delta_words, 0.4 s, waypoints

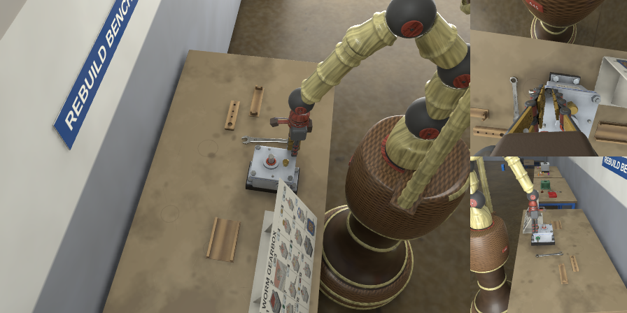R 167 1315 850, 0 100 0, 0 0 -100, 16. Base. Camera 1465, -3 85 53, 100 4 0

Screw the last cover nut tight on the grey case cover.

R right 1 up 1 tipaway 0 open 15 B500499500
